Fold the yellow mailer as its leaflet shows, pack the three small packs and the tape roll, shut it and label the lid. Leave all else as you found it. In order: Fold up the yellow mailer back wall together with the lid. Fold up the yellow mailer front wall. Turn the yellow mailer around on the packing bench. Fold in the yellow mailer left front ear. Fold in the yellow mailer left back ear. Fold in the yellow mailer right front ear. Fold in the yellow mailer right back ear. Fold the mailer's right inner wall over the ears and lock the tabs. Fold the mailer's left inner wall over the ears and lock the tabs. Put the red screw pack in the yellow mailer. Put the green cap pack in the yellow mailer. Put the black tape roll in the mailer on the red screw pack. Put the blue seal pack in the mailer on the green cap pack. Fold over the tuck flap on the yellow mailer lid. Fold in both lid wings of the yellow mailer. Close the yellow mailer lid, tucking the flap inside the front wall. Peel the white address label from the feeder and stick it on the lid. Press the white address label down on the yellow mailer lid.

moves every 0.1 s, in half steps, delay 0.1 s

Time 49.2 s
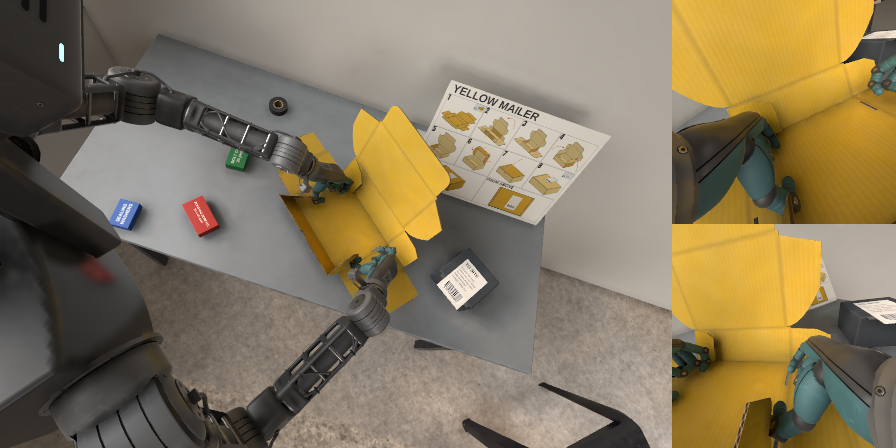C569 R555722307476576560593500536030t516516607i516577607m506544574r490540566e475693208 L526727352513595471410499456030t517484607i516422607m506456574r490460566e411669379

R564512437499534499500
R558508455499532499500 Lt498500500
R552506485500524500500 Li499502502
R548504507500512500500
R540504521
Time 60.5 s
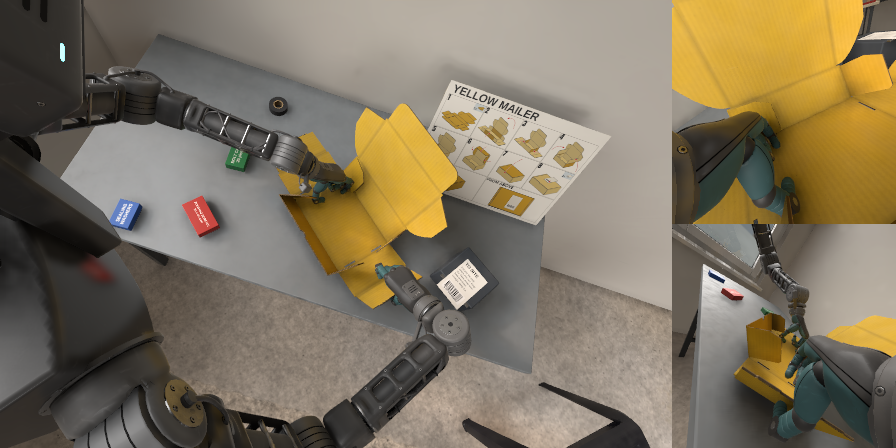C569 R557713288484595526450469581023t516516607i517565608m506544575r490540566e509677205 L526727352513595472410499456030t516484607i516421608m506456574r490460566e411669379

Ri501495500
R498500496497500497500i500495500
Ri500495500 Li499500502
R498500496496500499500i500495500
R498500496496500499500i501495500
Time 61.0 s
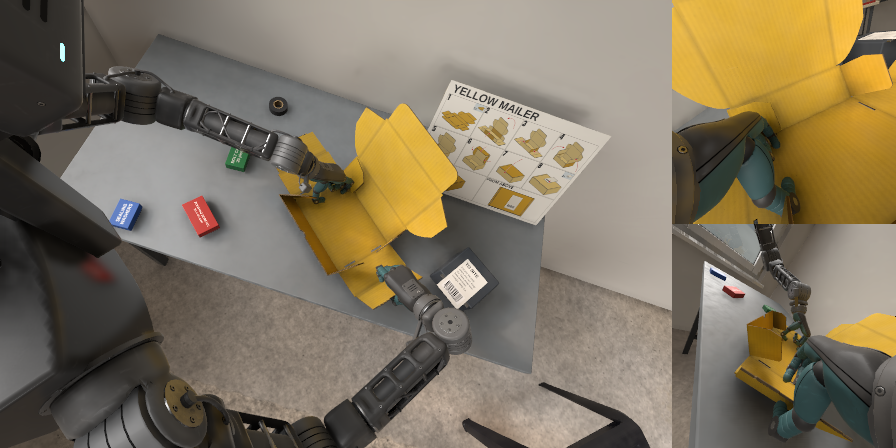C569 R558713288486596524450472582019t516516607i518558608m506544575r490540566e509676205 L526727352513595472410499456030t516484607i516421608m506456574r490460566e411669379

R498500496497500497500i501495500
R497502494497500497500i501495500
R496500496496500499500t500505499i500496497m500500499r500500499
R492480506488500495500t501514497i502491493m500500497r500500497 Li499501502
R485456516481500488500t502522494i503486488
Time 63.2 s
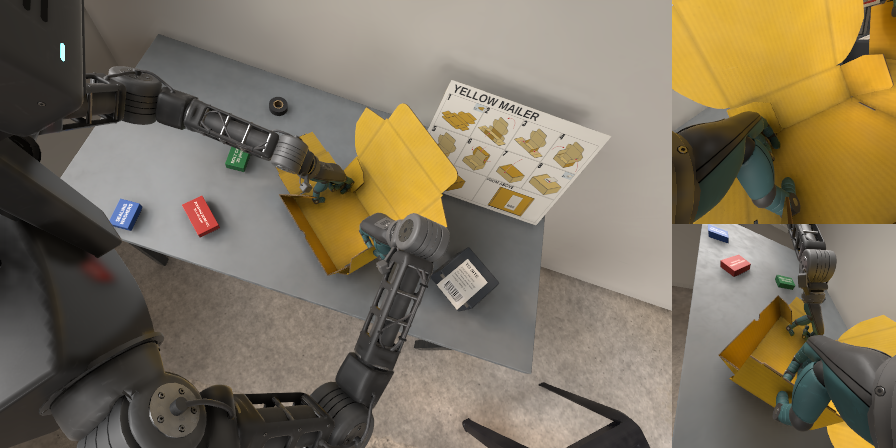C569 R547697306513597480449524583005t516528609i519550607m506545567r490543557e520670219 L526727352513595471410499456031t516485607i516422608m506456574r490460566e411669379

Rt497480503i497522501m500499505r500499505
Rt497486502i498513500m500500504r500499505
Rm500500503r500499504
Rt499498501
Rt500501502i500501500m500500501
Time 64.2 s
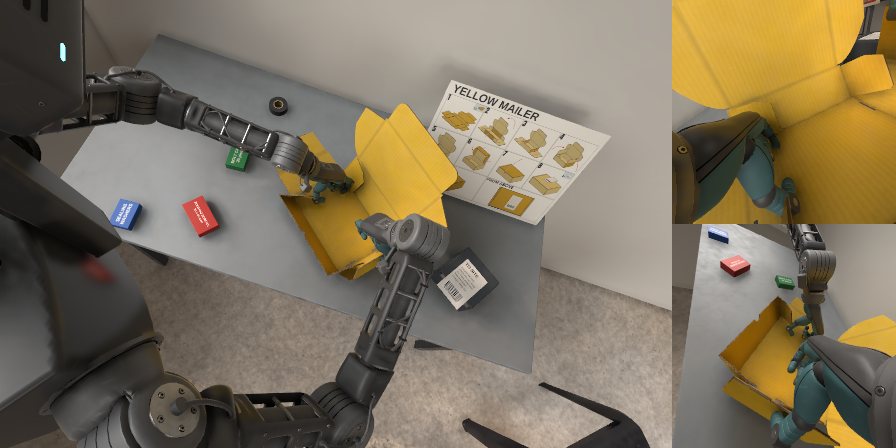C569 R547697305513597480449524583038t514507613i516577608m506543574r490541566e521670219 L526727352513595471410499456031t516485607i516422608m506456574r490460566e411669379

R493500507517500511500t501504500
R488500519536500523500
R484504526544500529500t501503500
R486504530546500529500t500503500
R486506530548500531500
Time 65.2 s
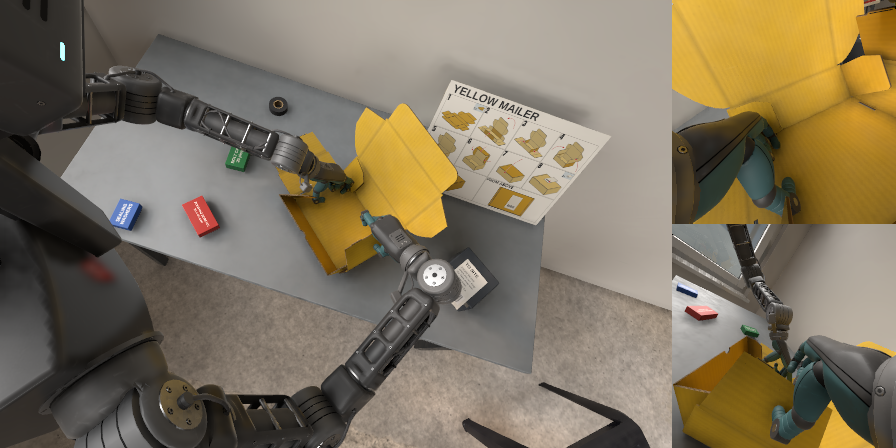C569 R548694308479591536452459578033t513513613i516577608m506543574r490541566e510678213 L526727352512595471410498456030t516485607i516422607m506456574r490460566e411669379

R554512386515500511500t501500499
R552528388516500512500t503499500
R541556402515500511500t503500498 Li499501502
R528574420513500509500t503503495
R511558453509500505500
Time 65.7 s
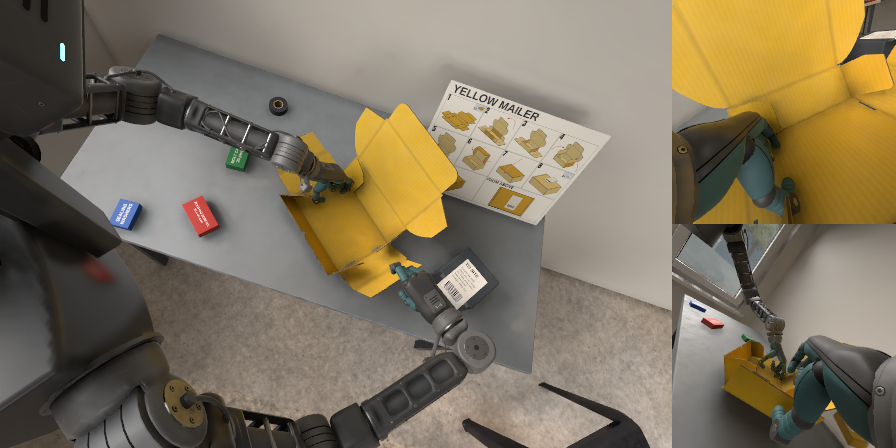C569 R562700282471582548457443571033t515513611i516577608m506543574r490541566e509677205 L526727352512595471410498456030t516485607i516422607m506456574r490460566e411669379

R502526480
hold
hold
hold
Rt500499503i500503505m500500504
Rt501493511i501511513m499503520
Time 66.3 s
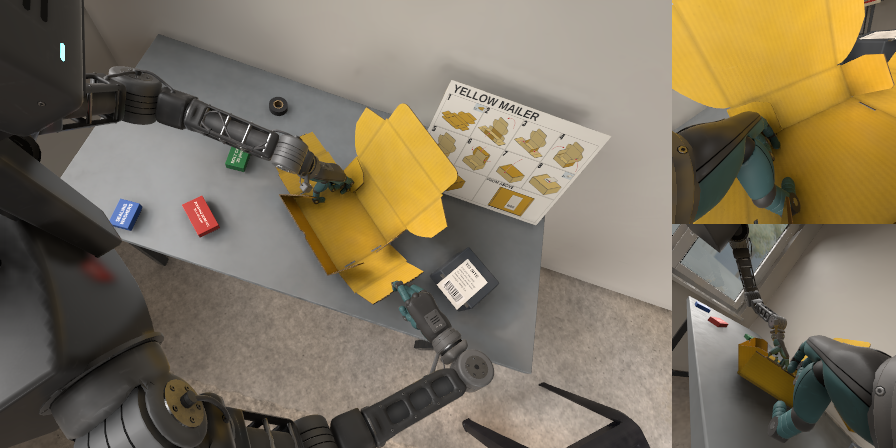C569 R563705278470581551458441569030t516516607i516578608m506543574r490541566e509677206 L526727352512595471410498456030t516485607i516422607m506456574r490460566e411669379

Rt501483516i502521516m498524542 Li499500502
Rt499476512i504520511m499547544 Lt498501500
Rt499480504i506512503m501551528
Rt499490500i502506500m501540510
Rt499496499i503495502m502536500
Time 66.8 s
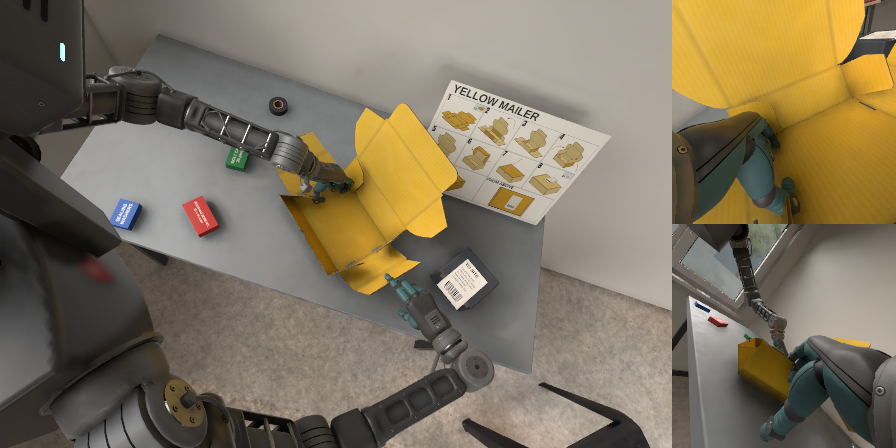C569 R563705278470581551458441569090t516490624i520612621m505578625r490541566e509677206 L526727352512595471410498456030t516485607i516422607m506456574r490460566e411669379

Ri503491504m502537497
Ri503485507m502534494
R494506495t500512501i502485507m501504497
R497512492t500511502m500496498
R497516489t500514501i500488506m500492499
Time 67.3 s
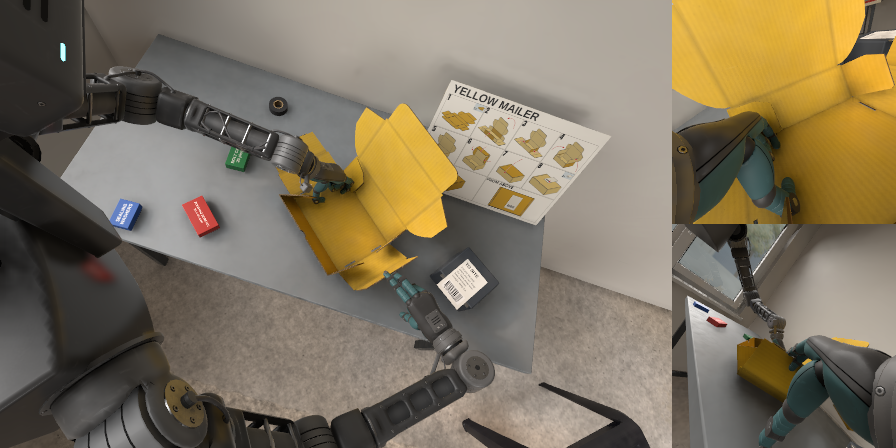C569 R563705278470580551459441569096t515495624i523616620m506595626r490541566e509677205 L526727352512595471410498456030t516485607i516422607m506456574r490460566e411669379

R498516487t500503501i500488505m500503500
R499516486499498499500t500502501i500489504m500505500r500500499
R499516486t500500501r500500498
R498514487
R498516487t500502500m500506500
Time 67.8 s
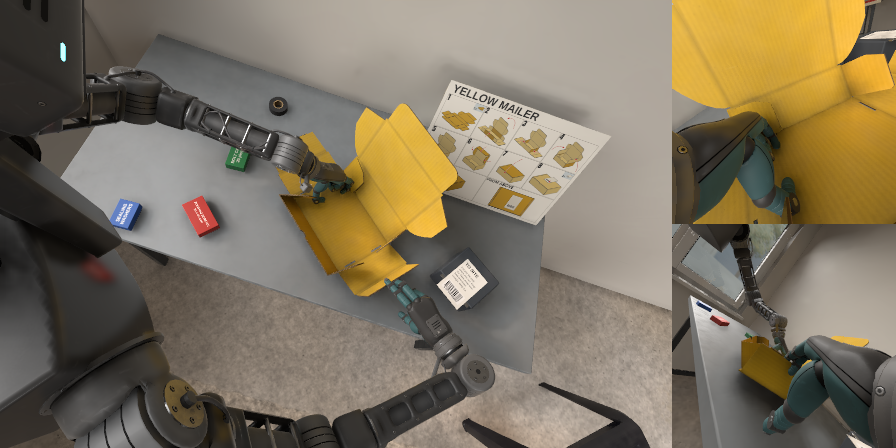C569 R565708276470580551458441569083t515501626i523609623m506588626r490541564e510676206 L526727352512595471410498456030t516485607i516422607m506456574r490460566e411669379

R489506503503498503500t500503500i501491503r500500499 Li499499502
R473488532512498508500t500504500m500505500r500500499
R457478555520498513500t500508500i501486504m501501500r500500498
R452482564525498515500t500509500i500486504m500500499
R450492566525500515500t500509499i500486503m501500500
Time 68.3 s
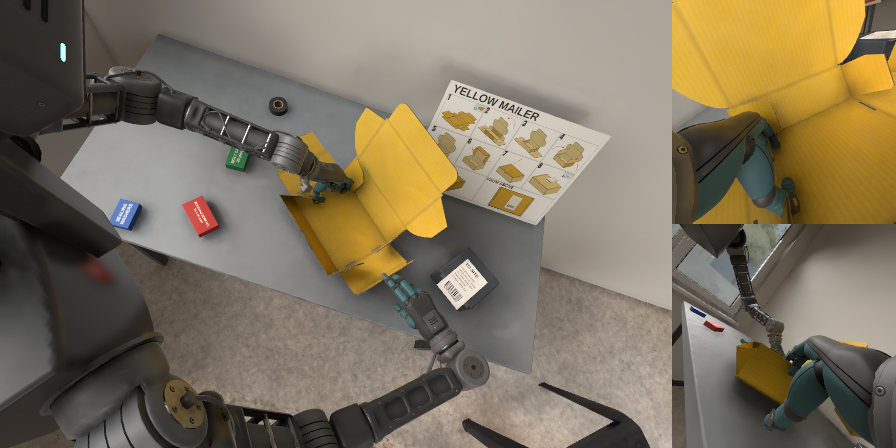C569 R560706283464572559463431562072t515508626i523605624m506584625r490541562e507680211 L526727352512595471410498456030t516485607i516422607m506456574r490460566e411669379

R450502568522500512500t500508498i500486502m501501500
R449510570513498509500t500508498i500486501m501500501r500501499
R450512568503498503500t500490499i501491500m500508501r500500504
R457508561493500496500i500496499m500507501
R461504551485500489500i500499499m500507501r500499504
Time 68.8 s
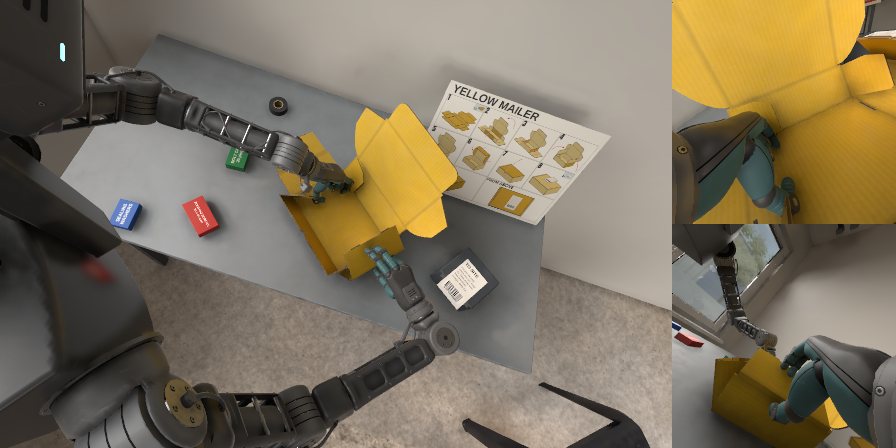C569 R549706301459562567467422553060t515513624i524589626m506587625r490541563e500686219 L526727352512595471410498456030t516484607i516422607m506456574r490460566e411669379

R472500536485500489500
R482502516t500498500
R493502502i500501500
Rm500499500
Rm500498500
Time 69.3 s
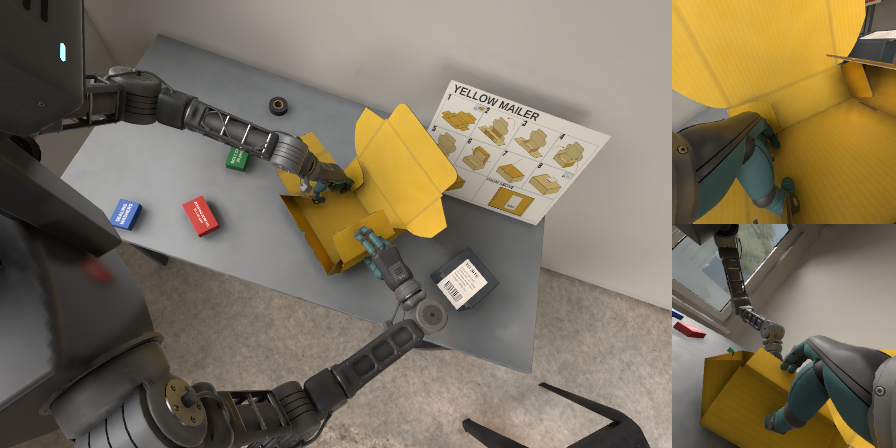C569 R544706308463569562463428559070t515505624i523588625m507592626r490540566e499686219 L526727352512595471410498456030t516484607i516422607m506456574r490460566e411669379

Rt500506500i500494500m500491500
R497504494m500489500
R498508493i500494500
Rt500504500i500496500m500495499
R498510493m500495499
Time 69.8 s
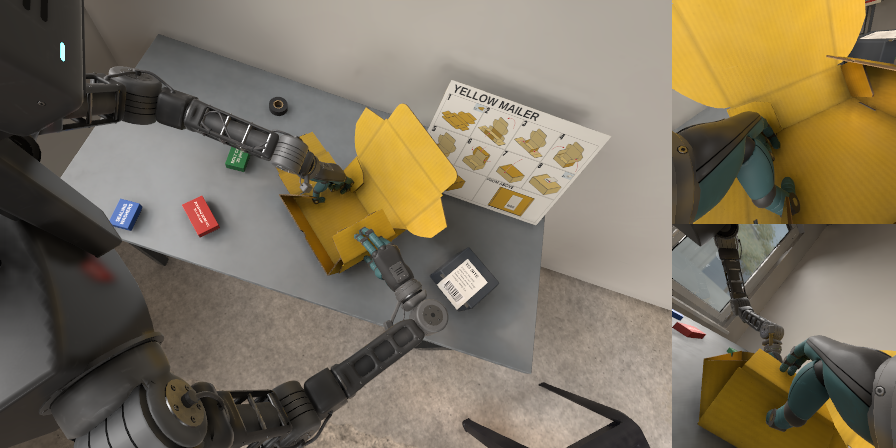C569 R545706308463569562464427558060t515510624i523584625m507588626r490540566e499686219 L526727352512595471410498456030t516484607i516422607m506456574r490460566e411669379

R498510493497500500500
R498510493
Rm499495500
hold
R495508493i500499500m499500500 Li499499502
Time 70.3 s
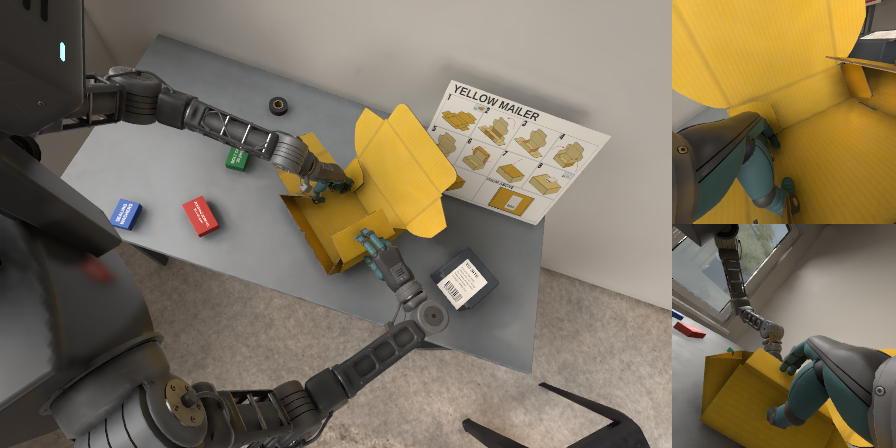C569 R545706308462569562464427558058t515513624i524584625m507587625r490540566e500686219 L526727352512595471410498456030t516484607i516422607m506456574r490460566e411669379

Rt500507500i500496500m500496500r500500499
Rt501518498i499490500m500490499r500500497 Lt498501500
Rt502528494i499484498m500484497
Rt502524494i499484498m499484497r500500497
Rt499484501i501502500m500499501r500500503
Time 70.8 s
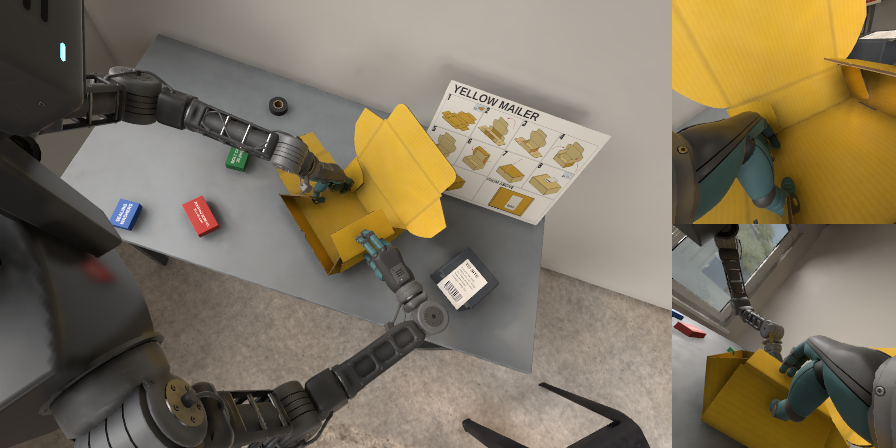C569 R545707307463569562464428559030t516532622i523576625m506577624r490540563e500686219 L526727352512595471410498456030t516484607i516422607m506456574r490460566e411669379

Rt498472503i501507501m500506502 L484530494t499497499i500504501
Rt498474503i501509501m500508503 L484508494t500495500i500505501
Rt500493501i500503501m500506502 L484480494500502503500i501505500
Rt500502500i499500500 L484458494506518503500t501496500i500505500
Ri500498500 L487448496516538504500i500503499
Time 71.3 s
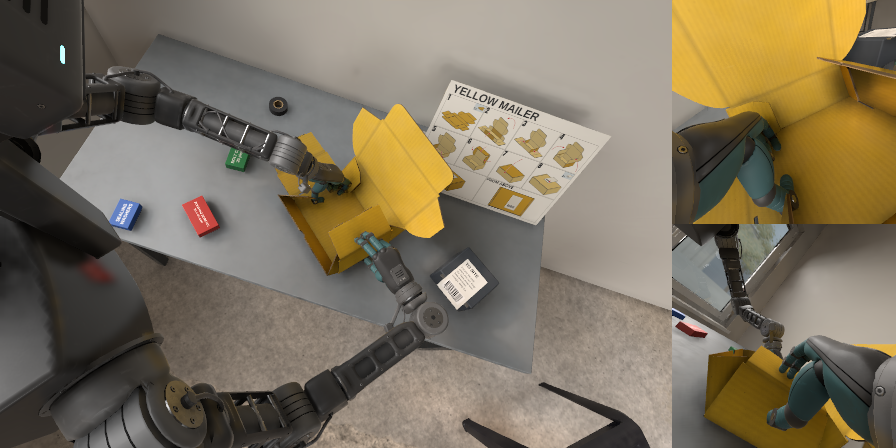C569 R544707306463569562464428559057t515510624i524582626m506582626r490540566e500686219 L524725351511595472410497457023t515479607i517427608m506456574r490460566e410667381

Rt500502500 L484452499521550506500t502490497i502511496m500500498r500500498e510448536
Rm500499500 L483456498523552505500t502483494i503517492m500500497r500500497e510448534
L480460498521552503500t502484495i503515494m500500497e505454530
Rm500498499 L480464498521552501500t499508502i498491504m500500502r500500502e501460525
L482464502521550498500t499514505m500500502
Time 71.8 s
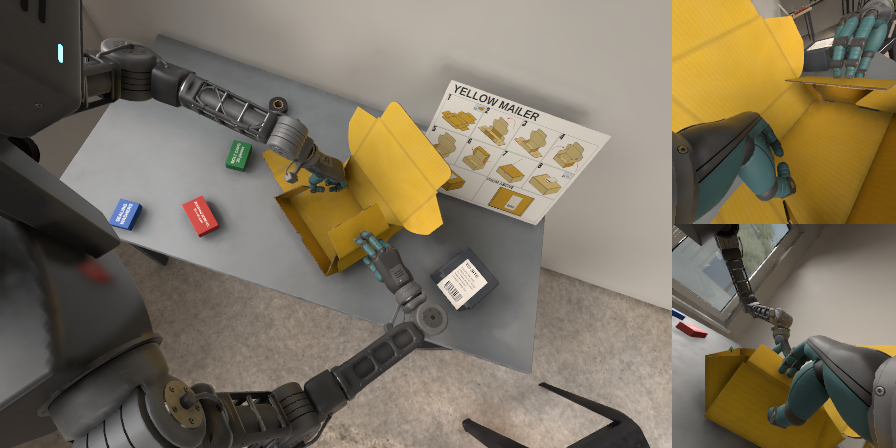C569 R545707307463569562464428559054t515513624i524580626m506583626r490540566e500686219 L519713351498599489400498499000t518463602i520444601m507456571r490460563e412655389

Rm500497499 L487476502514534497500t499513504m500500502
Lm500500501
Rm500497500
R500500500 L500500500500500500500
Rm500497500 L499498501500502500500
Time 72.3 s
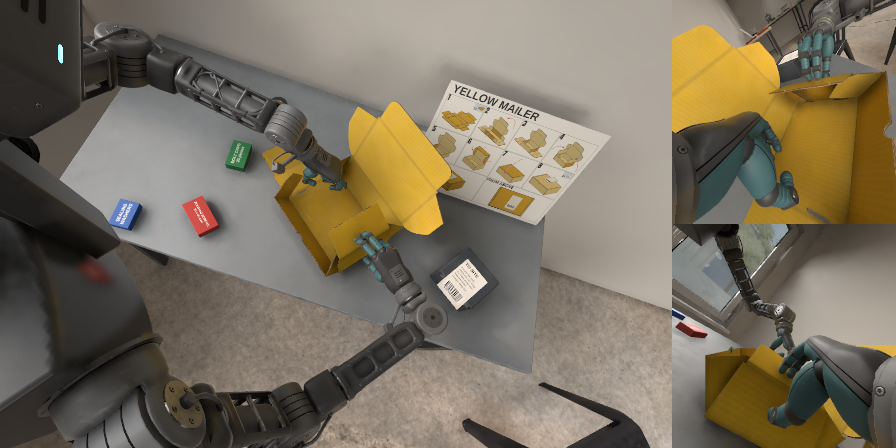C569 R545707307463569562464428559053t515513624i524580626m506582625r490540566e500686219 L517709351499600498402499519019t517477607i517429607m507456574r490460566e411652391

R499504499 L496494502504510498500
R500506497m500497500 L492490500510522498500
L485482502514536497500
L479476505518546492500
Rm500496499 L476472511519550488500
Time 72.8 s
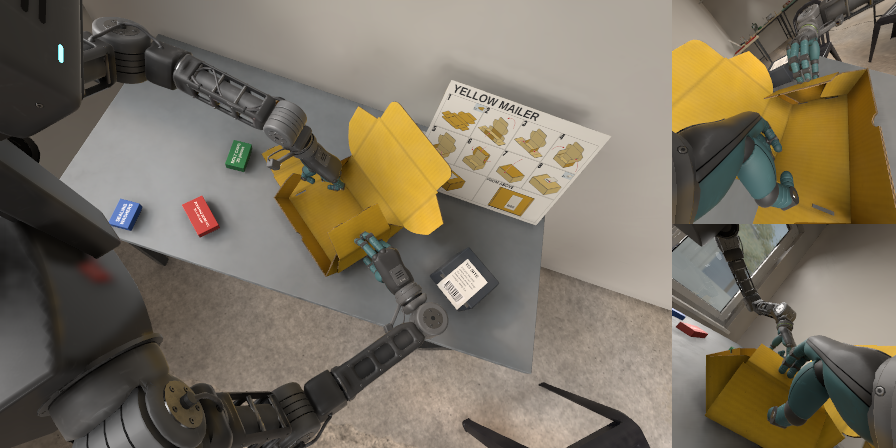C569 R545707306463569562464428559053t515513624i524580626m506582626r490540566e500686219 L515706352501600505407499538020t517477607i517429607m507456574r490460566e409648393

L474476511519552488500
Rm500496499 L471482511518552487500
Rm500496500 L466488510516552485500
L457496512513550482500
Rm500496500 L452502510512548484500
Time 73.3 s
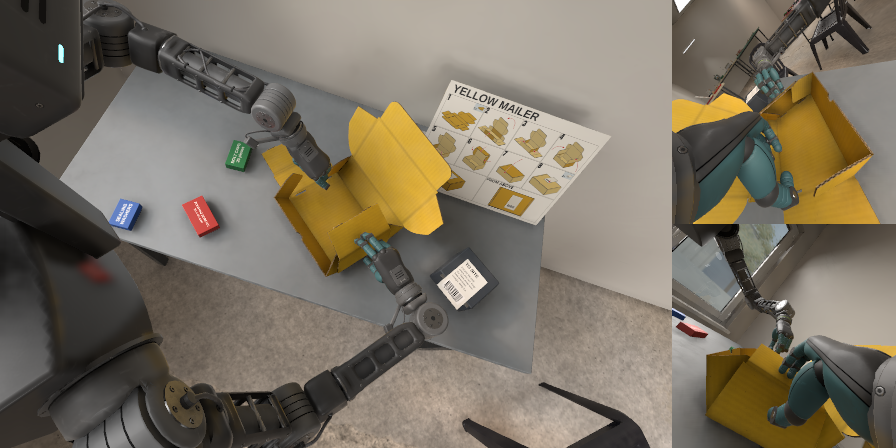C569 R545707306463569562464428559052t515513624i524580626m506581625r490540566e500686219 L508700355519597517434500575020t517477607i517429607m507456574r490460566e401644398

L466506507507530490500
hold
L500500500500502500500
L501500499
hold
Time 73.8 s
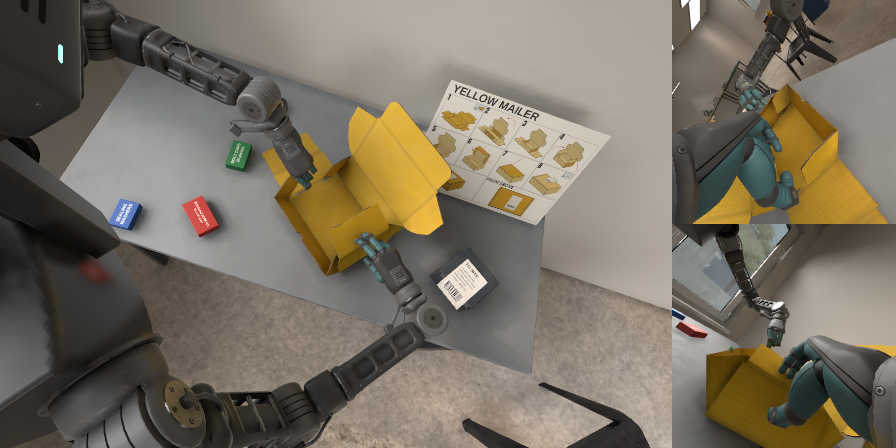C569 R545707306463569562464428559052t515513624i524580626m506580625r490540566e500686219 L503701356529594517449500586020t517477607i517429607m507456574r490460566e396644399

hold
hold
L497502500
hold
L497502500
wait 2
L492518500500498500500e497500500
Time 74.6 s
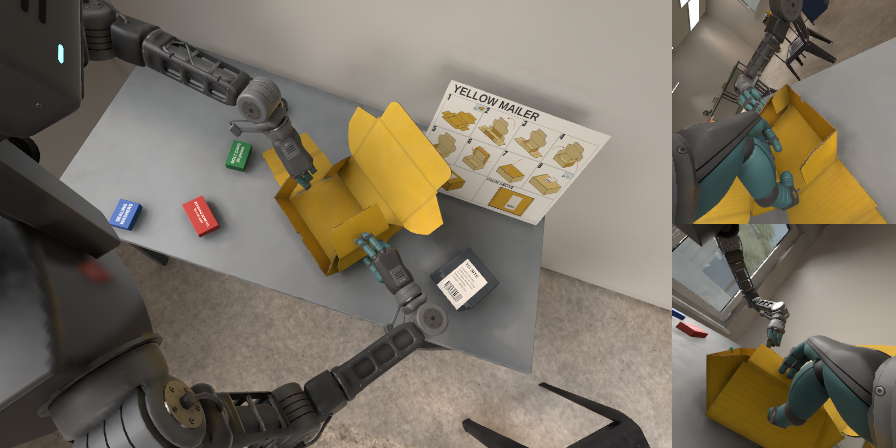C569 R545707306463569562464428559052t515513624i524580626m506580625r490540566e500686219 L503701356528594517449500586020t517477607i517429607m507456574r490460566e396644399

Rm500497500 L484538499500496500500e489506500
L480548498499494501500
L481544496
L489526498
L494510500500498500500
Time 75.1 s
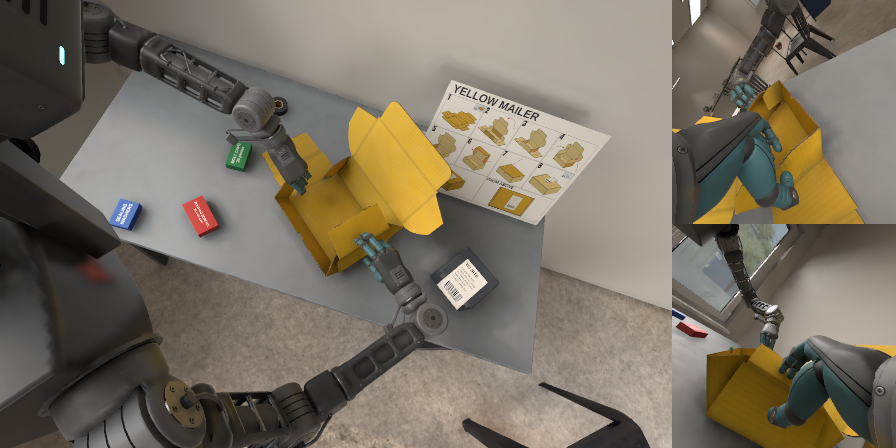C569 R545707306463569562464428559052t515513624i524580626m506580625r490540566e500686219 L499710356527595517446500584020t517477607i517429607m507456574r490460566e393647399

hold
L500500500500500500500
hold
hold
Lt501495500i501505500
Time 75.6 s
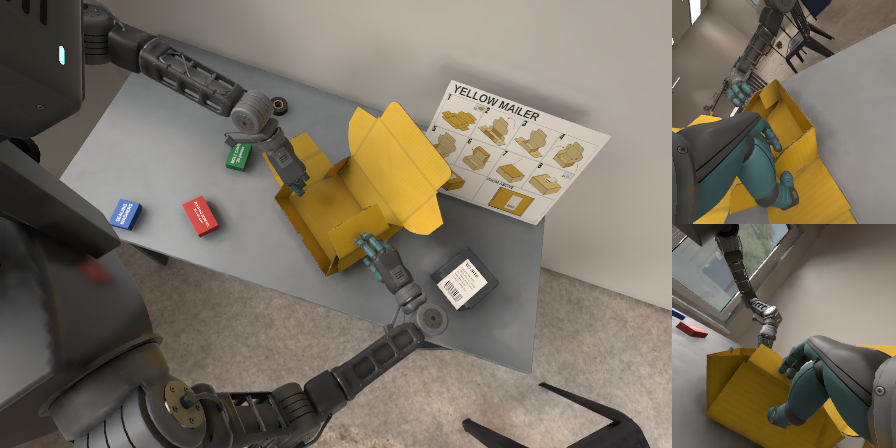C569 R545707306463569562464428559052t515513624i524580626m506580625r490540566e500686219 L499711356527595517446500584020t517477607i517429607m507456574r490460566e393647399

hold
Li500505500
Lt500498500i500505500
Li501505500
Lt500498500i501505500
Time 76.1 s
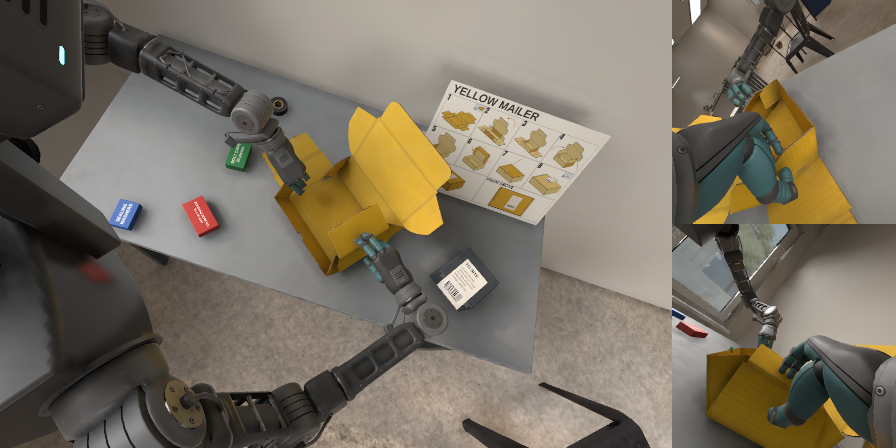C569 R545707306463569562464428559052t515513624i524580626m506580625r490540566e500686219 L499711356527595517446500584010t517472607i518437608m507456574r490460566e393647399

Lt500497500i501505500
Lt500496499i500505500
Lt500496499i500505500
Lt500496500i500505500
Lt500497500i501505500
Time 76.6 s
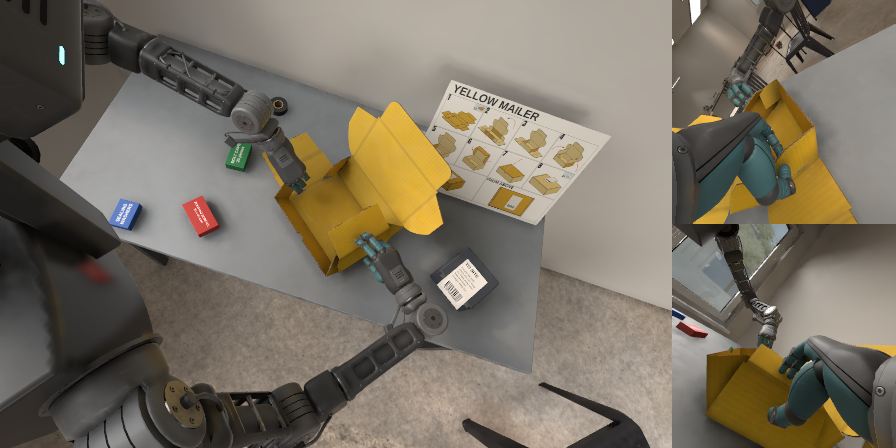C569 R545707306463569562464428559052t515513624i524580626m506580625r490540566e500686219 L499711356527595517446500584001t517467606i519444608m507456574r490460566e393647399

Lt500497500i501505500
Lt500497500
Lt500498499i500503498
Lt501489493i502511492m500500498r500500498
L499502501t503481487i504517486m500500497r500500497
Lt503479486i505519484m500500497
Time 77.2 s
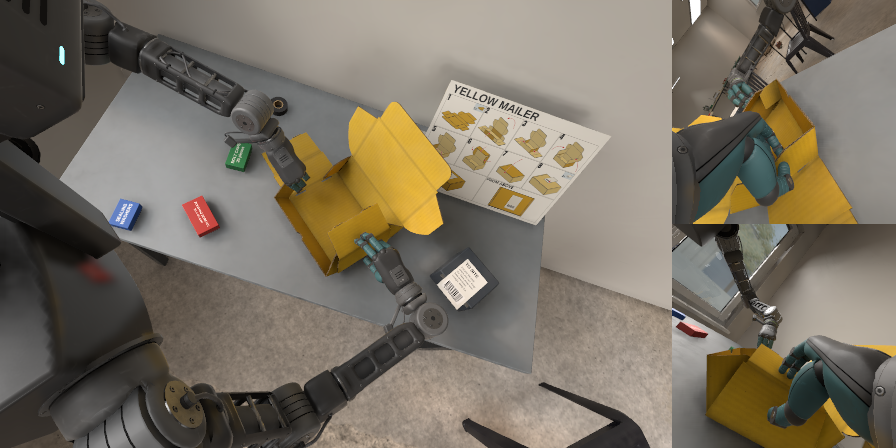C569 R545707306463569562464428559052t515513624i524580626m506580625r490540566e500686219 L499711356527595517446500584000t518464606i519448608m507456573r490460565e393647399

L497502500t503478485i505521483m500500497r500500497
Lm500500497r500500497
Rm499498499 L497504500m500500497
Lm500500497r500499497
hold
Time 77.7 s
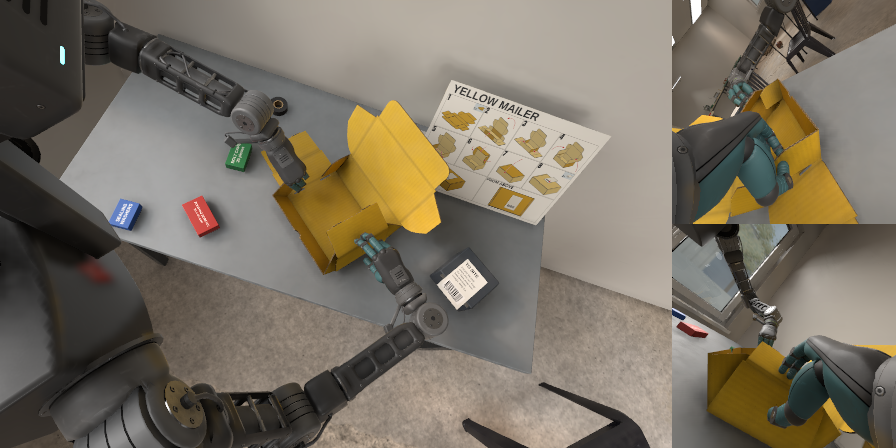C569 R545707306463569562464428559052t515513624i524580626m506579625r490540566e500686219 L499710356528595517445501584000t517463606i519449608m507456569r490460560e393647399

L496506502m500500497r500499497
hold
Rm500499501 L499508501m500500497r500499498
L513514504503500497500
Rm501500501 L526520507507500493500m500499498r500499499
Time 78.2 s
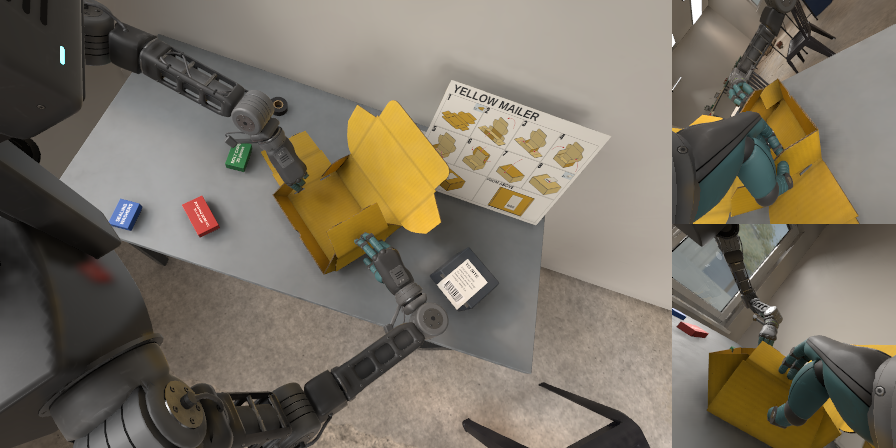C569 R545707306463569562464428559052t515513624i524580626m506579625r490540566e500686219 L501711356528594518445501584000t517463606i519449608m507455564r490458556e394647398

R497502500499498499500 L531524507508500491500
R494502500499496499500 L531526504507502490500
R494502500500496500500 L528526505505502491500
R493502502500496500500 L526526505505500491500
R494502503500496500500 L517518505
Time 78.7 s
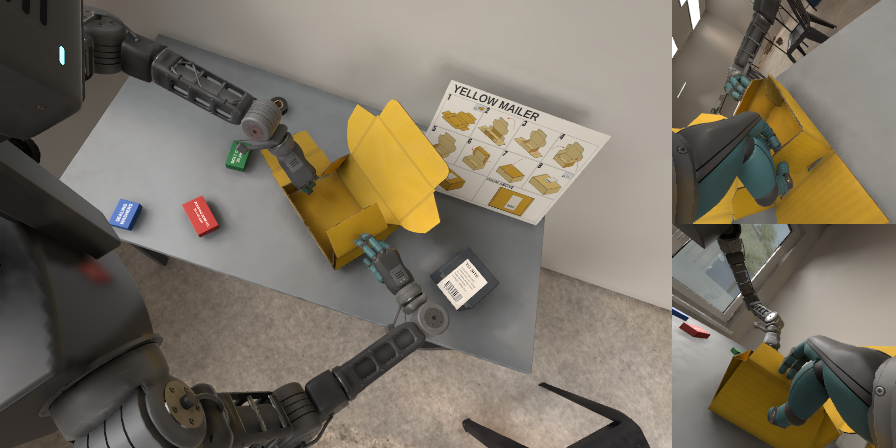C569 R544707306462569561462428558052t515513624i524580626m506579625r490540566e500686219 L508716358536591522446501584000t516463605i519449607m507454563r490457556e398650396

Rm500501501
R496504502m500502501
hold
R496502502497498500500m500502501
Rm500502501 L503508500
Rm501503501
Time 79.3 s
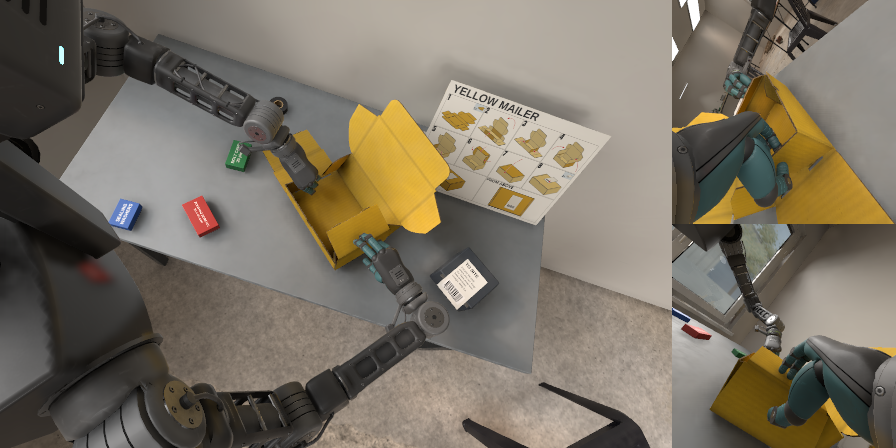C569 R544707306461569560462428558052t515513624i524580626m506579625r490540566e501686219 L509716358536590523446501584000t516463605i520449607m507454563r490457556e399651396

hold
hold
Rm500502501
hold
hold
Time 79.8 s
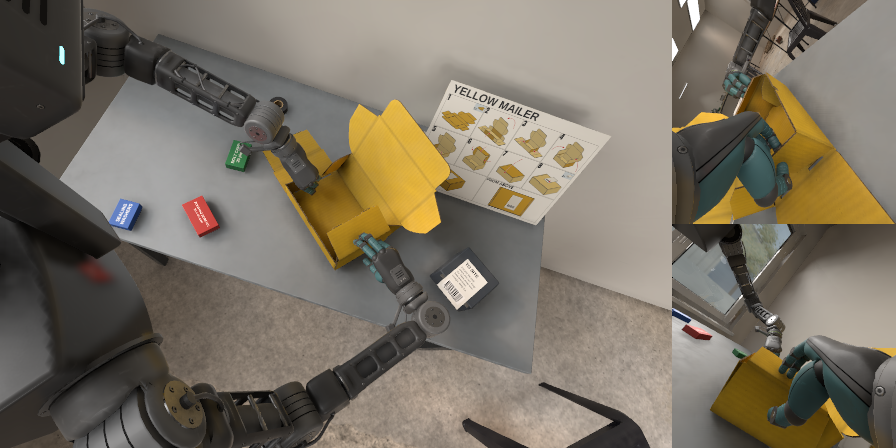C569 R544707306461569560461428558052t515513624i524580626m507581625r490540566e501686219 L509716358536591522446501584000t516463605i520449607m507454563r490457556e399651396

hold
hold
Rm500501501
hold
Lt506478485i505519484r500499500
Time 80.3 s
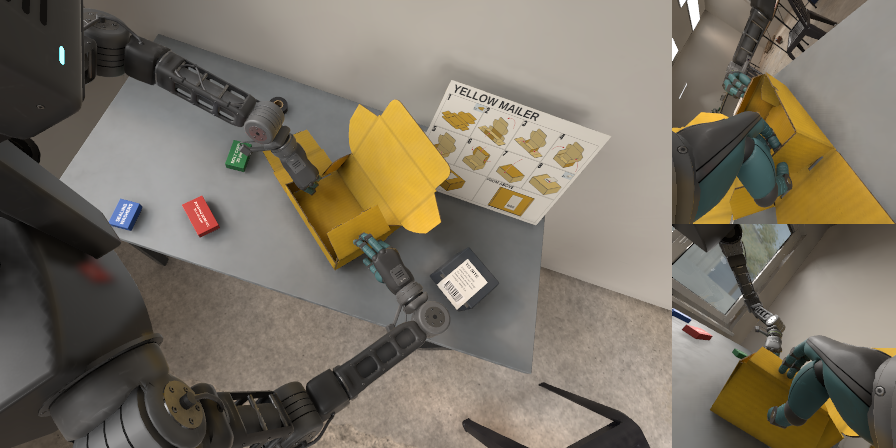C569 R544707306461569560461428558052t515513624i524580626m507581625r490540566e501686219 L509717358536591522446501584000t516463605i520449607m507454563r490457556e399651396

L501508501503500497500
L503512503
L502514504501502499500
R496504504500500500500 L502516504
R490502505504502501500 L503516503501502499500
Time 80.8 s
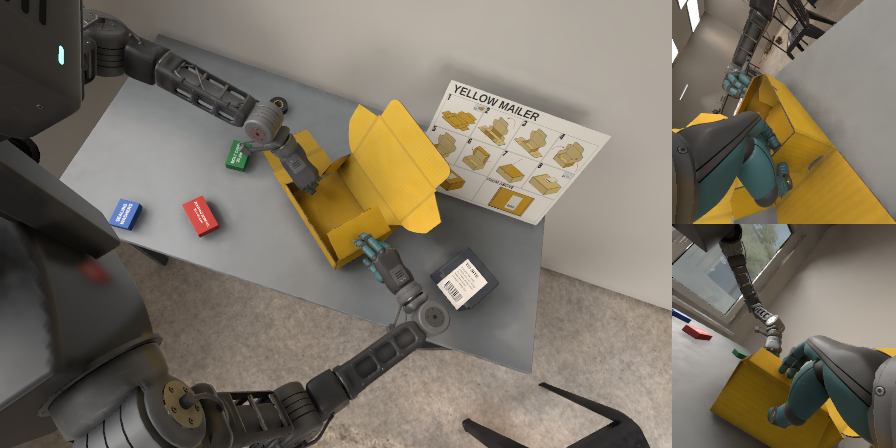C569 R544707306461569560461428558052t515513624i524580626m507581625r490540566e501686219 L510717359537590522447501585000t517464605i519450607m507454562r490456556e399651395

R485500505507504504500m499500501 L499514501
R486502506501502501500
R490504510494500497500
R492506509493500496500
Rm500499501
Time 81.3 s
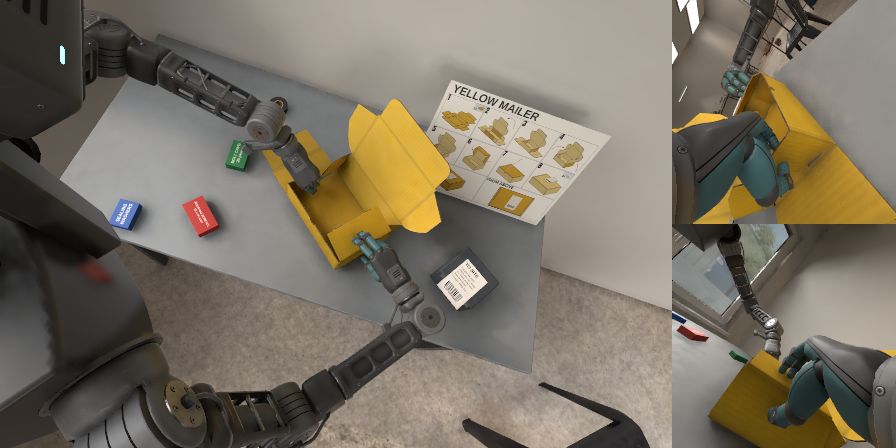C569 R543706307461568562463427557053t515513624i524580626m506581625r490540566e499687219 L510718359537590522448501585000t517464605i519450607m506454562r490456556e399651395

R493508505m500499501
hold
L497500500500500500500
hold
hold
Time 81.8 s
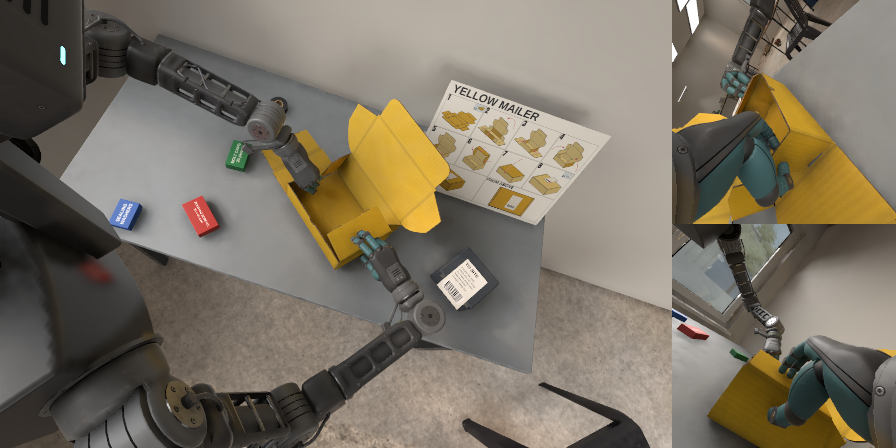C569 R543706307462569562463427558053t515513624i524580626m506581626r490540566e499687219 L510718359537591522448501585000t517464606i519450607m507454562r490456556e400651395

Rm500498500
L499500501500500500500
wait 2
Rm501497501
Lt504478486i504518486m500501500
L499504499t502489494i502509494
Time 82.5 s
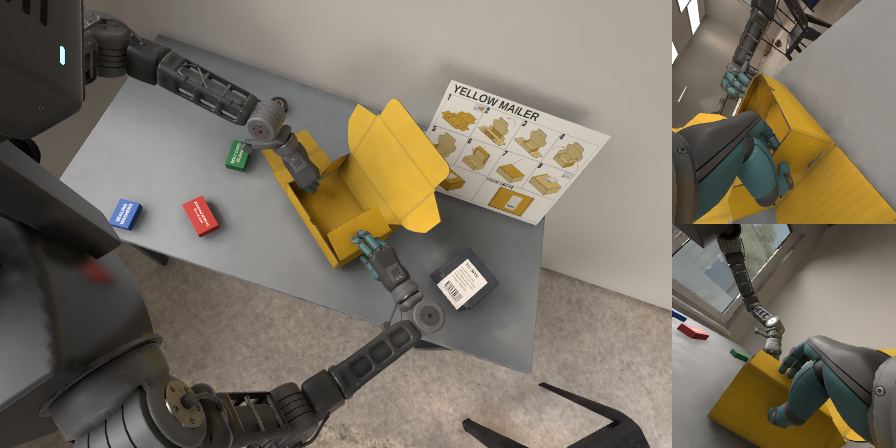C569 R543706307462569562463427558053t515513624i524580626m506581625r490540566e499687219 L510718359537591521448501585000t517464606i519450607m507454562r490456556e399651395

L499508499504498498500t500501500i499500500m500499500
L499510499t500502500i499498500m500499500
Rm500497500 L497510500t500504500i499495500
Lt500512500i498484500m500502504r500501503
L496508502500500500500t499517500i497481500m500504507r500503506
